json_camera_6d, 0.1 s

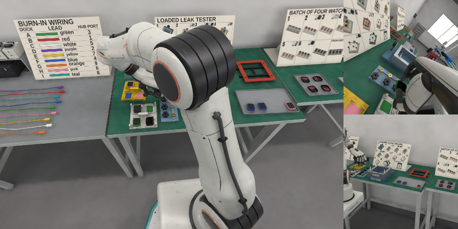R -62 -89 787, 4 59 81, 100 -10 2, 17, tips 24 40 155, 24 92 157, 9 63 89, -14 60 80, -31 60 72. Base. Head -6 54. Camera 673, 0 -59 -81
{"arm": {"position": [-0.062, -0.089, 0.787], "rotation": [-0.092, -0.801, 0.592, 0.995, -0.096, 0.024], "gripper": 0.017, "thumb": [0.024, 0.040, 0.155], "index": [0.024, 0.092, 0.157], "middle": [0.009, 0.063, 0.089], "ring": [-0.014, 0.060, 0.080], "little": [-0.031, 0.060, 0.072]}, "base": [0.000, 0.000, 0.000], "head": [-0.104, 0.941]}

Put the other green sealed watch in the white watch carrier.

{"arm": {"position": [-0.096, -0.068, 0.807], "rotation": [-0.085, -0.797, 0.597, 0.996, -0.080, 0.034], "gripper": 0.002, "thumb": [0.025, 0.047, 0.152], "index": [0.026, 0.084, 0.154], "middle": [0.009, 0.064, 0.089], "ring": [-0.014, 0.061, 0.079], "little": [-0.030, 0.059, 0.073]}, "base": [0.000, 0.000, 0.000], "head": [-0.106, 0.941]}
